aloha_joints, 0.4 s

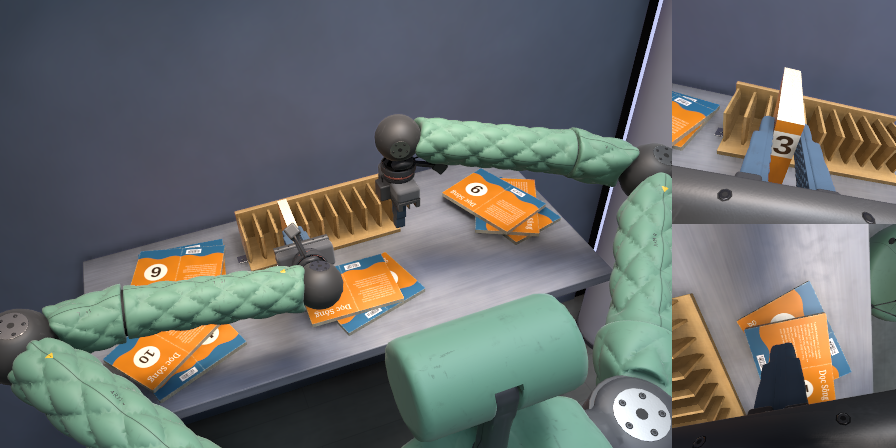R joints 101 44 -81 115 104 -102 -16, 663 -132 180, 0 0 -100, -100 0 0, 0. L joints 106 43 -103 136 19 -89 -80, 713 87 178, 98 -1 -22, -1 -100 0, 20. Torso joints 453. Base. Camera -277 253 1067, 73 -19 -66, -32 -95 -8
[1.855, 0.744, -1.806, 2.380, 0.328, -1.554, -1.393, 0.18, 1.757, 0.760, -1.410, 2.005, 1.813, -1.773, -0.287, 0.00, 0.453, 0.000, 0.000, 0.000]

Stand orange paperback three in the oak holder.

[1.839, 0.729, -1.822, 2.302, 0.296, -1.502, -1.397, 0.13, 1.757, 0.759, -1.410, 2.005, 1.813, -1.773, -0.288, 0.00, 0.453, 0.000, 0.000, 0.000]
